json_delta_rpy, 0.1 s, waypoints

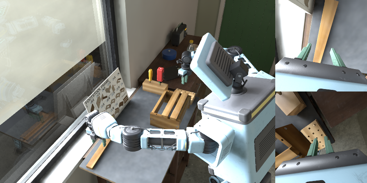R 563 -289 983, -2 1 -100, 1 -100 -1, 22. L 588 493 928, -1 -1 -100, -92 -39 1, 64. Base. Camera -294 955 2078, 58 -52 -62, -69 -72 -4

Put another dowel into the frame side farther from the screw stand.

{"right": {"position": {"x": 26.4, "y": 16.9, "z": -31.0}, "rotation": {"roll": 0.0, "pitch": -0.9, "yaw": -0.1}}, "left": {"position": {"x": 0.2, "y": -0.5, "z": 0.5}, "rotation": {"roll": 0.1, "pitch": -0.1, "yaw": -0.5}}, "base": {"forward": -0.4, "left": 0.2, "turn_left": 0.0}}
